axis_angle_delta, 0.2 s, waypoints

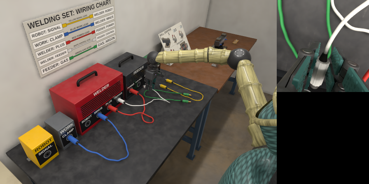R 857 -442 79, 7 2 -100, -10 100 1, 21. Base. Camera 147 524 932, 52 -61 -60, -76 -64 0

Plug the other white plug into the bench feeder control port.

position: 2.2 -0.4 -0.7; rotation: -0.16 -0.09 -0.98 2.5; gripper: 0.0
base: 0.0 0.0 0.0
